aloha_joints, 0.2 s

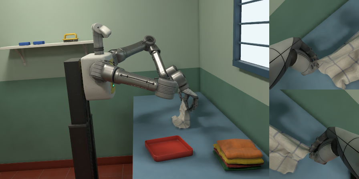R joints 68 37 -76 109 47 -82 85, 625 -24 943, -19 0 -98, 98 5 -19, 0, tips 18 44 133, 25 59 135, 7 62 135, -11 55 131. L joints 98 60 -124 118 48 -44 100, 621 212 944, -18 0 -98, -98 2 18, 0, tips 18 -44 133, 24 -60 135, 6 -61 135, -11 -57 131. Torso joints 766. Base. Camera 312 -1725 1482, -2 98 -22, 100 1 -7
[1.704, 1.048, -2.162, 2.068, 0.832, -0.761, 1.740, 0.00, 0.018, -0.044, 0.133, 0.024, -0.060, 0.135, 0.006, -0.061, 0.135, -0.011, -0.057, 0.131, 1.190, 0.642, -1.322, 1.910, 0.826, -1.434, 1.489, 0.00, 0.018, 0.044, 0.133, 0.025, 0.059, 0.135, 0.007, 0.062, 0.135, -0.011, 0.055, 0.131, 0.766, 0.000, 0.000, 0.000]

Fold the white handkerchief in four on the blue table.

[1.679, 1.008, -2.158, 1.990, 0.867, -0.725, 1.705, 0.00, 0.018, -0.050, 0.131, 0.024, -0.057, 0.133, 0.006, -0.059, 0.134, -0.011, -0.057, 0.131, 1.185, 0.617, -1.328, 1.828, 0.834, -1.394, 1.444, 0.00, 0.018, 0.053, 0.130, 0.024, 0.054, 0.133, 0.007, 0.060, 0.134, -0.011, 0.055, 0.132, 0.766, 0.000, 0.000, 0.000]
